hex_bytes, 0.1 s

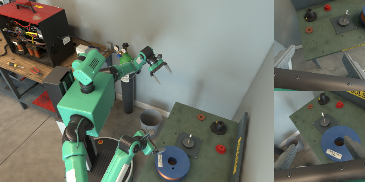R 94 894 550, 62 62 49, 55 10 -83, 110. L 189 901 1048, 60 67 -44, -73 23 -64, 110. Base. Camera 1204, 0 70 71, 100 0 0

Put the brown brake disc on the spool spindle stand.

8037FE8048008008000007FD7FC80280080080000087B96079D
